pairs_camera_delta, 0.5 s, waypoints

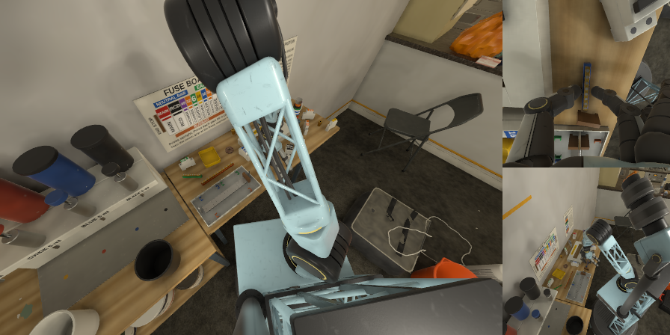R 89 -36 892, 4 59 81, 71 55 -44, 17, tips 0 -21 176, 30 125 156, 0 19 178, -30 120 161. Camera 756, 0 -55 -83

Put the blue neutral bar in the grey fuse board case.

position x=+0 y=-1 z=-1 rotation rx=+0.0 ry=-0.1 rz=-0.1 grip=-11 thumb thumb_x=+0 thumb_y=+5 thumb_z=+0 index index_x=+0 index_y=-1 index_z=+0 middle middle_x=+0 middle_y=-5 middle_z=+0 ring ring_x=+0 ring_y=+5 ring_z=-4
